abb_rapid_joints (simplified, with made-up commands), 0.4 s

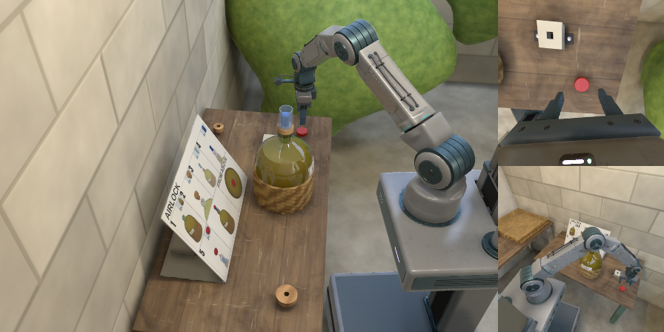R joints 51 55 -15 82 17 45 -72, 353 -524 794, 0 0 -100, 0 -100 0, 66. Torso joints 500. Base. Camera 559 916 1952, -1 -72 -70, -100 3 -2
MoveAbsJ [51.4,55.1,-14.9,81.9,17.2,45.4,-72.1], v10, fine, tool0;
g_MoveTo 66.0;
Set_torso [500.1];
Set_base [0.0,0.0,0.0];

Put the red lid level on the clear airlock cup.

MoveAbsJ [52.2,58.6,-14.0,80.8,17.6,42.5,-72.5], v100, fine, tool0;
Set_base [-0.1,0.0,0.0];
